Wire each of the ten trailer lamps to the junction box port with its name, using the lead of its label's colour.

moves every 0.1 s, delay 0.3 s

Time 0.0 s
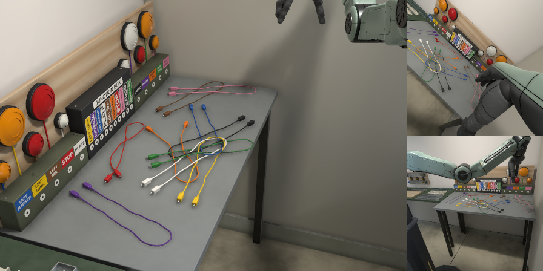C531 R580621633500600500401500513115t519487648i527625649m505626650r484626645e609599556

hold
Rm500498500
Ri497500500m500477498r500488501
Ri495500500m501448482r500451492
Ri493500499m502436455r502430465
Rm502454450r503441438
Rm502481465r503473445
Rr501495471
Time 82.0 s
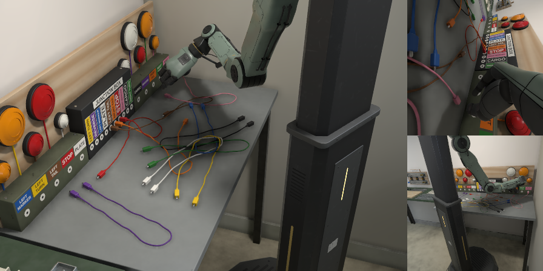C531 R462698669448577537442500419010t519535649i521577650m508552589r487549580e534650594

hold
hold
R500505500500501500500
R500510499
R500516499501502500500
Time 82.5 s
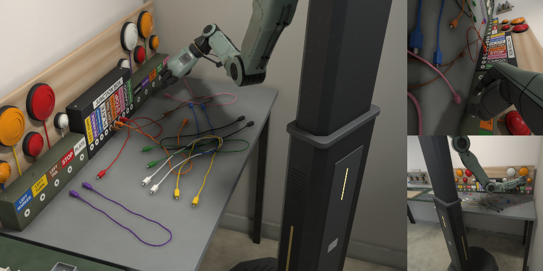C531 R462698669447577536444500417010t519535649i521577650m508552589r487549580e534650595

R500520500501502500500
R500519500500502500500
R500514500
R500510499
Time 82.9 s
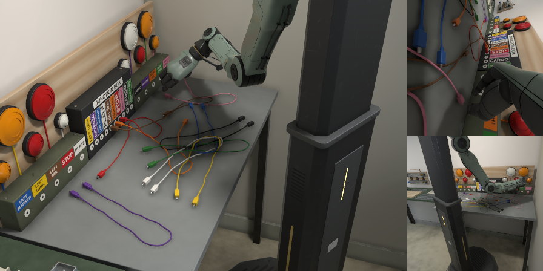C531 R462702669448577537442500418010t519535649i521577650m508552589r487549580e534650594

R500507500
hold
hold
hold
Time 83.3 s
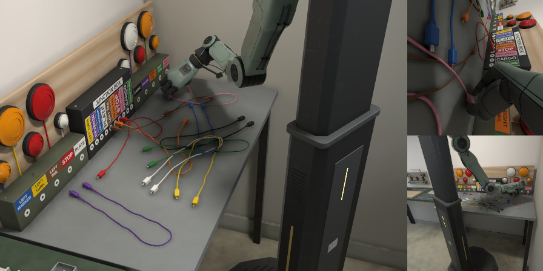C531 R462709669448577538441500419010t519535649i521577650m508552589r487549580e534650594

R500500500t500503500i500496500
R500498500t500505500i501495500
Ri501494500
Rt500504500i501494500
R500501500t500504500i500494500
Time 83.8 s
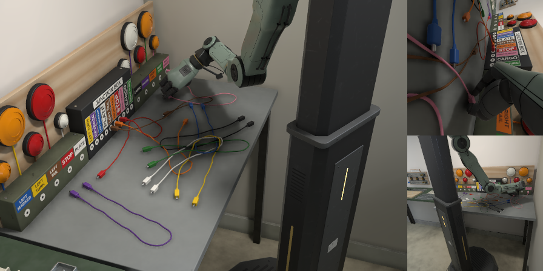C531 R462710669448577538441500419008t519537649i521576650m508552589r487549580e534650594

Rt500499500i500498500
Rt501506498i501493497m500500499r500500499
R500500500t502513496i503487495m500500496r500500496
R500496500t502519494i503483493
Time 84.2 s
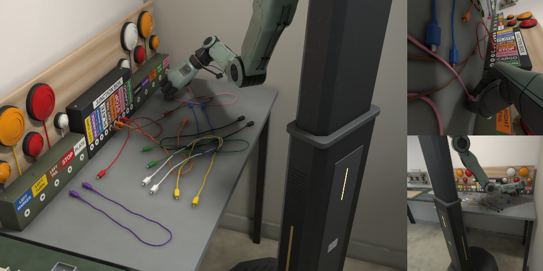C531 R462709669448577538441500419002t519540649i521570651m508552589r487549580e534650594

R500490500m500500496r500500496
R500482500m500500496r500500497
R500477500m500500496r500500497
R500481500t503517494i503484494m500500496r500501497
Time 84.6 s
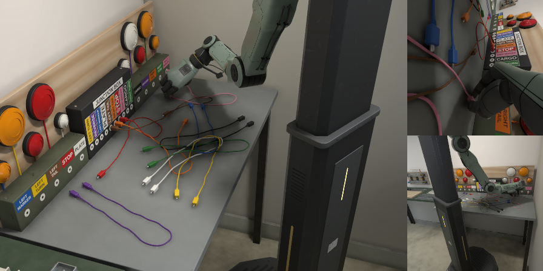C531 R462708669448577538441500419000t519541648i522568650m508552585r487549576e534650594

R500487500
R500494500m500500496r500501497
hold
Rm500501497r500501497
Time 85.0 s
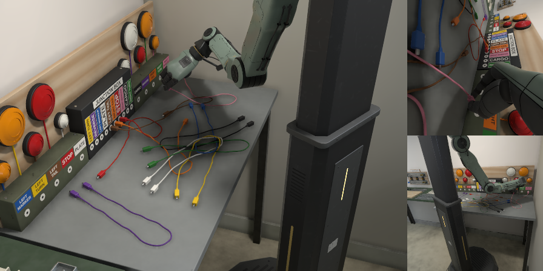C531 R462700669448577538441500419000t519542648i522568650m508552581r487549572e534651593

hold
R499499499
R497498495t503517495i502483494m500501499r500501499
R495497488500499500500
R490496478500497500500
